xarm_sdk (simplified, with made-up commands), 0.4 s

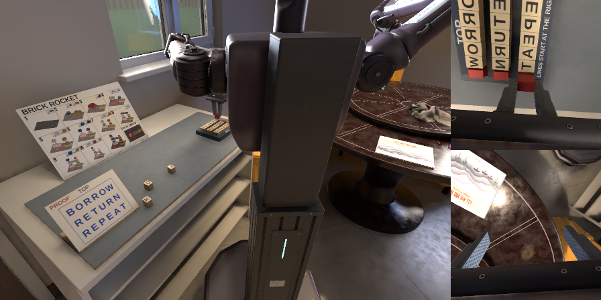R 399 -467 279, 0 0 -100, 0 100 0, 110. L 610 180 79, 0 0 -100, 58 81 0, 24. Base. Camera -552 161 582, 84 -2 -53, -3 -100 -1
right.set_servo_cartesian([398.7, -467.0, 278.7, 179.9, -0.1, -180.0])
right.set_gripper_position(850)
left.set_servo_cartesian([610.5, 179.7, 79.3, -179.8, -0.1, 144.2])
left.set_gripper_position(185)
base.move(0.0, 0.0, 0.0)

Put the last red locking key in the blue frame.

right.set_servo_cartesian([398.7, -466.9, 278.8, 179.8, -0.1, -180.0])
left.set_servo_cartesian([608.8, 178.7, 62.7, -179.9, -0.7, 144.7])
left.set_gripper_position(0)
base.move(0.1, 0.0, 0.0)
